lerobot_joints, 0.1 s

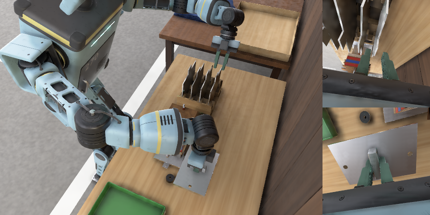R joints 115 29 -101 59 -84 83 -149, 637 -265 158, -1 -1 -100, 2 100 -1, 16. L joints 92 42 -60 80 99 -85 -57, 578 208 200, 0 -53 -85, 100 -1 0, 24. Torso joints 440. Base. Camera 714 -720 1005, -27 59 -77, 92 39 -2
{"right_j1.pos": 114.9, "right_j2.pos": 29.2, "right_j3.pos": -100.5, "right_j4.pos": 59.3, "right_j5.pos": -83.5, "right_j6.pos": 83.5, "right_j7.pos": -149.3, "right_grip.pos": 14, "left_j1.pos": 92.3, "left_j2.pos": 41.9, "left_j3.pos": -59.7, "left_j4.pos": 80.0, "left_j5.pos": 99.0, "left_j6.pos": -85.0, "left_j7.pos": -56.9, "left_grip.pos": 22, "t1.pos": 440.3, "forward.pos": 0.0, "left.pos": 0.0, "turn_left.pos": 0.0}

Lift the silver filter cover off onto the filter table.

{"right_j1.pos": 109.0, "right_j2.pos": 27.8, "right_j3.pos": -101.2, "right_j4.pos": 56.7, "right_j5.pos": -85.8, "right_j6.pos": 77.9, "right_j7.pos": -150.2, "right_grip.pos": 0, "left_j1.pos": 92.2, "left_j2.pos": 41.9, "left_j3.pos": -59.7, "left_j4.pos": 80.1, "left_j5.pos": 99.0, "left_j6.pos": -85.0, "left_j7.pos": -56.9, "left_grip.pos": 22, "t1.pos": 440.3, "forward.pos": 0.0, "left.pos": 0.0, "turn_left.pos": 0.0}
